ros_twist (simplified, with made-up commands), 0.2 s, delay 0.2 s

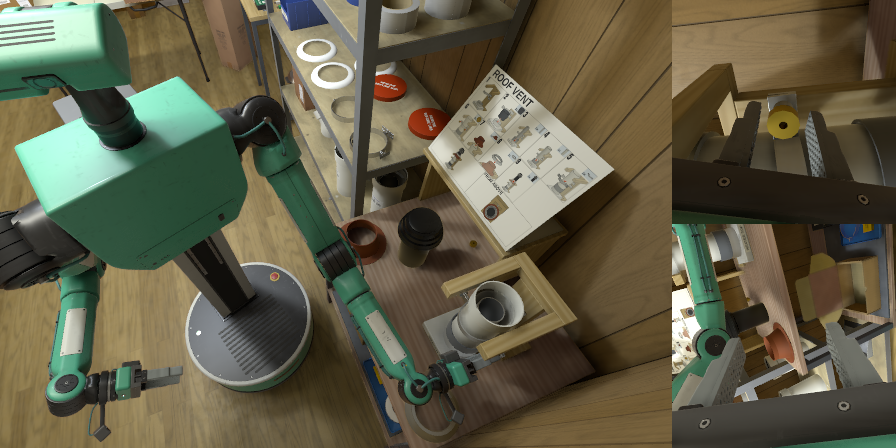R 287 -220 922, 38 81 -44, -22 -38 -90, 68. L 758 394 912, 35 94 0, -26 10 -96, 38. Base. Camera 665 -17 1813, -43 35 -83, 65 76 -1

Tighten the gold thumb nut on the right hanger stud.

right_twist: {linear: {x: 0.000, y: 0.000, z: 0.000}, angular: {x: 0.00, y: 0.00, z: 0.00}}
right_gripper: {position: 0.068}
left_twist: {linear: {x: -0.002, y: -0.001, z: 0.000}, angular: {x: -0.70, y: -1.89, z: 0.01}}
left_gripper: {position: 0.038}
cmd_vel: {linear: {x: 0.000, y: 0.000}, angular: {z: 0.00}}
